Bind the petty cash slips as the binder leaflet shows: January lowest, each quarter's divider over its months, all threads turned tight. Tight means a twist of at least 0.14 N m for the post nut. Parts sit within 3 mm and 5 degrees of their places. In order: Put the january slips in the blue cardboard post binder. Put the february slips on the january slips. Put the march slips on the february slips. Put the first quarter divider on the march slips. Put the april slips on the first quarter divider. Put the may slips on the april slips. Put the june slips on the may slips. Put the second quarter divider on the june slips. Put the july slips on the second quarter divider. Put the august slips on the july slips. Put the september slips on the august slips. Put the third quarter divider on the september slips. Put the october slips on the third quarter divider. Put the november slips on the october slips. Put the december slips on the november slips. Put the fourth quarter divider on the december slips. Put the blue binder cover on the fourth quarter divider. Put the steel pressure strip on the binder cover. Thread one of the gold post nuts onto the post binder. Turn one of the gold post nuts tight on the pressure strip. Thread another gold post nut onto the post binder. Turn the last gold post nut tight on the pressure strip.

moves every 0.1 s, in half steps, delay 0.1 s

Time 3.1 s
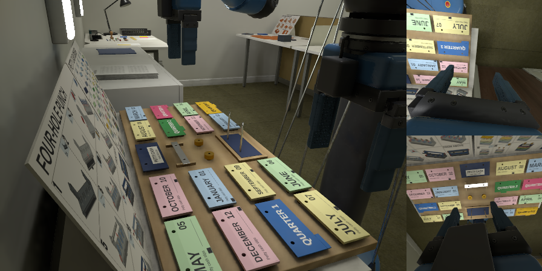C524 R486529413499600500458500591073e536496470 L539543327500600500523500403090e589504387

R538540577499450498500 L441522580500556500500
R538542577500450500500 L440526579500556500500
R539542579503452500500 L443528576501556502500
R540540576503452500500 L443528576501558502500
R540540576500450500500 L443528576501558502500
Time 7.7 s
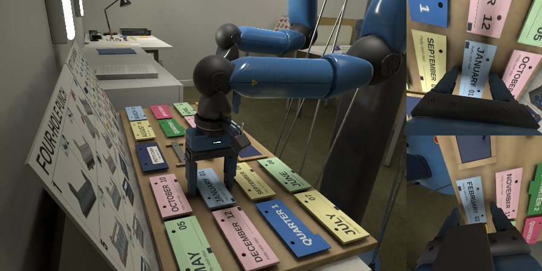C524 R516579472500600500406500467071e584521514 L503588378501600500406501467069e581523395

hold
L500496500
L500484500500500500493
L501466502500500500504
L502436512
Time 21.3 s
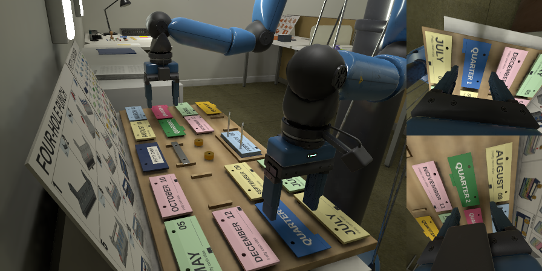C524 R466574469501600500406501467071e542522494 L536579351500600500406500467071e599525399

R412522557
R421520552
R436514541
R454508529
R471506518
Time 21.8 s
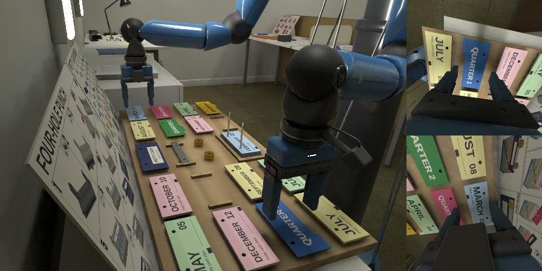C524 R445579483500600500406500467071e525516495 L536579351501600500406501467071e599525399

R485502510
hold
hold
hold
R502514499
R502526499
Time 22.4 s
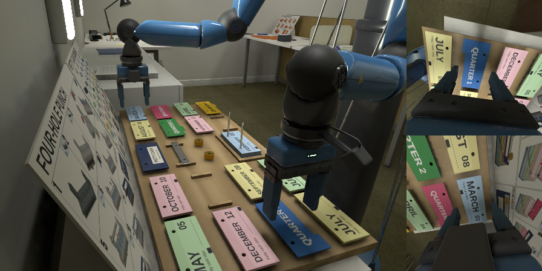C524 R442579485500600500406500467071e521514496 L536579351501600500406501467071e599525399

R502532499
R502530499
R502522499
R500514500
hold
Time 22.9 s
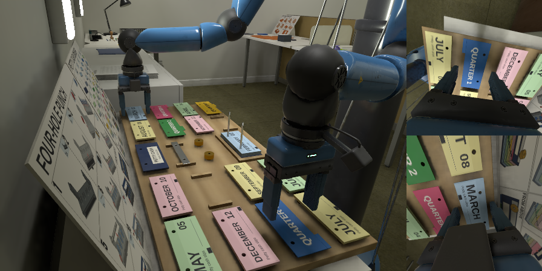C524 R443586485500600500406500467071e521514495 L536579351501600500406501467071e599525399

hold
hold
hold
R500500500500500500478
hold
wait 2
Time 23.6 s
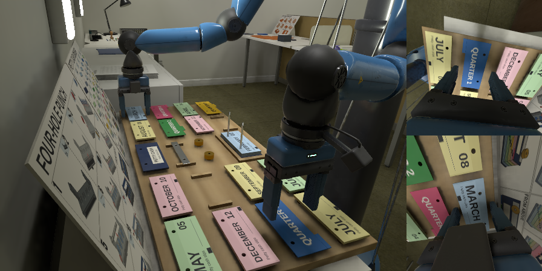C524 R443588485500600500406500467069e520514495 L536579351501600500406501467071e599525399

hold
hold
R500492500
R501476502500500500493
R509452495500500500504
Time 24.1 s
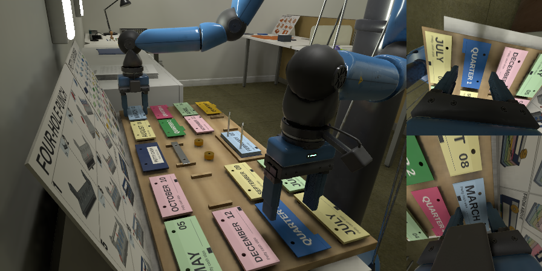C524 R443586485500600500406500467055e520514495 L536579351501600500406501467071e599525399

R523424484
R544418472
R564430459
R580450449
R589468445
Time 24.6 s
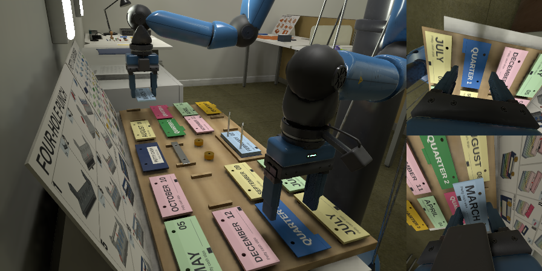C524 R451569479499600500406499467055e530518495 L536579351501600500406501467071e599525399

R592482442
R594490441
R594494441
R594498441
R595500440
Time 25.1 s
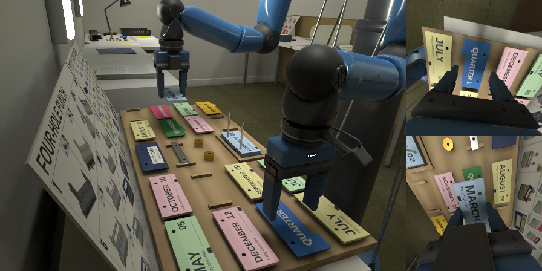C524 R476564463499600500406499467055e547523494 L536579351501600500406501467071e599525399

R594502441
R594502441
R594500441
R595500440500500497500
R596502441
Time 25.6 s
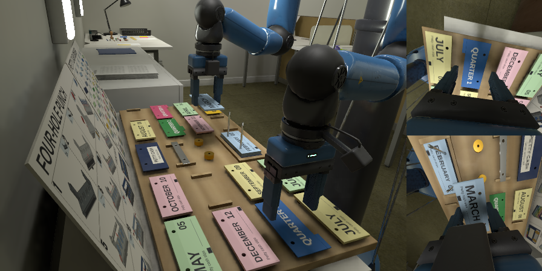C524 R504563444499600500406499467055e559525497 L536579351501600500406501467071e599525399

R586504447
R570506457
R552506466
R535504477
R523502487
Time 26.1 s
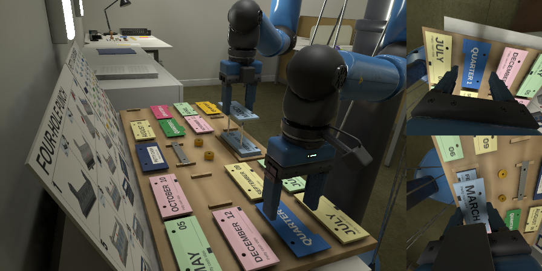C524 R522564432500600500406500467055e562525498 L536579351501600500406501467071e599525399

R512502493
R506502495
hold
hold
hold
R498504501
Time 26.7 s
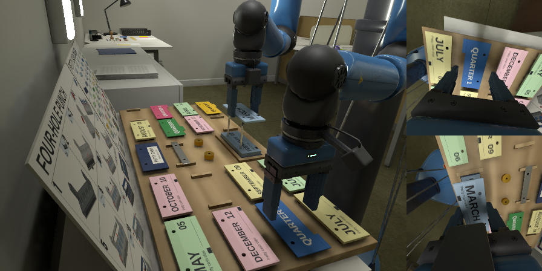C524 R525565430500600500406500467055e562525498 L536579351501600500406501467071e599525399

R500510503
R501516502
R500518500
R500516500
R500514500
